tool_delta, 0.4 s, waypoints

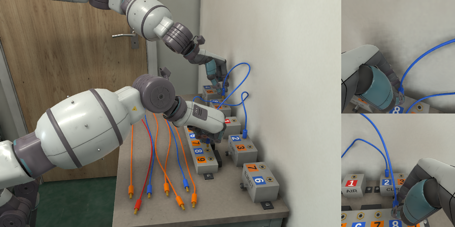R 99 451 684, 13 88 45, 97 -1 -24, 0, tips 20 43 153, 24 71 155, 9 56 78. L 185 429 989, 30 89 -34, -72 -1 -69, 0, tips 20 -44 153, 25 -70 155, 9 -56 78. Camera 1372, -1 47 88, 100 2 0

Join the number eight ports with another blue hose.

R500499501500500500501t503508498i501492498m500500500 L499500501500500500500t503485495i502516494m500500500
